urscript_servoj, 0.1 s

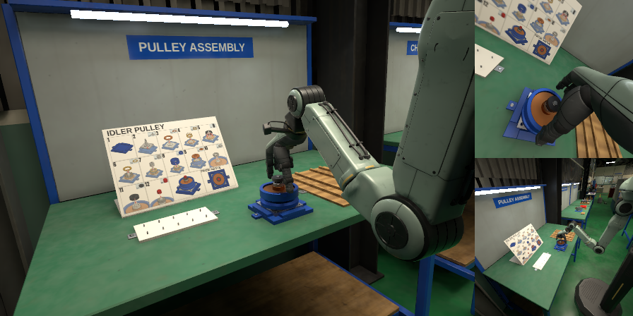R joints -15 5 125 -2 -92 5, 547 135 86, 0 2 -100, 99 16 0, 82, tips 20 -13 147, 20 125 148, 8 52 89, -13 49 80. Torso joints 673. Base. Camera -225 326 352, 97 -9 -23, -11 -99 -7
servoj([-0.2572, 0.0850, 2.1741, -0.0430, -1.6099, 0.0805])
rq_move(73)
set_thumb([0.020, -0.013, 0.147])
set_index([0.020, 0.125, 0.148])
set_middle([0.008, 0.052, 0.089])
set_ring([-0.013, 0.049, 0.080])
set_torso([0.673])
set_base([0.000, 0.000, 0.0000])

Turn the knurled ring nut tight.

servoj([-0.2097, 0.0997, 2.1776, 0.0690, -1.6248, -0.0658])
rq_move(108)
set_thumb([0.020, -0.001, 0.149])
set_index([0.020, 0.114, 0.150])
set_middle([0.008, 0.053, 0.089])
set_base([0.000, 0.000, -0.0001])
